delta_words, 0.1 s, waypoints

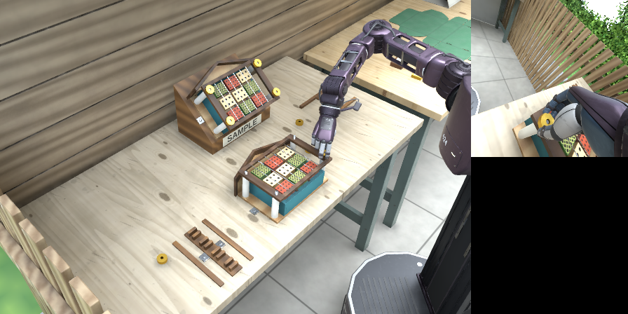R 276 956 1066, 0 100 0, -33 0 -95, 20, tips 11 23 106, 20 54 105, 4 57 104, -8 34 55, -18 33 50. Base. Camera 1076, 0 67 74, 100 0 0

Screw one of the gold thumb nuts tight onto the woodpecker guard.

R left 3 up 1 away 1 cw 13 close 15t508524493i498490497m500487494r500502498l501500500 B500500499
